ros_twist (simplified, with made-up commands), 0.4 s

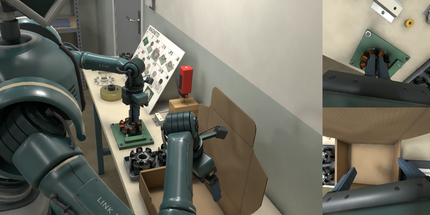R 417 -178 149, 36 10 -93, 26 -97 0, 110. L 377 308 59, -1 0 -100, 32 -95 0, 8. Base. Camera 95 -741 720, 30 82 -49, 94 -33 3

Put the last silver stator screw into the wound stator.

right_twist: {linear: {x: 0.000, y: 0.000, z: 0.000}, angular: {x: 0.00, y: 0.00, z: 0.00}}
right_gripper: {position: 0.110}
left_twist: {linear: {x: 0.000, y: -0.002, z: -0.017}, angular: {x: 0.00, y: 0.00, z: 0.00}}
left_gripper: {position: 0.000}
cmd_vel: {linear: {x: 0.000, y: 0.000}, angular: {z: 0.000}}
